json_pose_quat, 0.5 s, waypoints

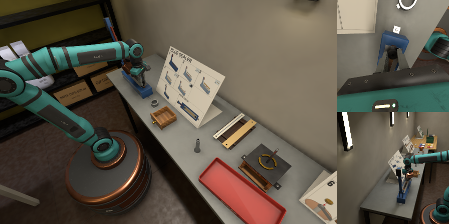R 443 -121 98, 0 0 -100, -98 -18 0, 25. Base. Camera -87 -796 710, 50 46 -74, 60 -80 -9
{"arm": {"position": [0.443, -0.121, 0.098], "rotation": [0.002, -0.769, 0.640, -0.001], "gripper": 0.025}, "base": [0.000, 0.000, 0.000]}

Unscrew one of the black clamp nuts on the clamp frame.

{"arm": {"position": [0.443, -0.122, 0.097], "rotation": [0.002, -0.952, 0.306, 0.000], "gripper": 0.000}, "base": [0.000, 0.001, 0.000]}
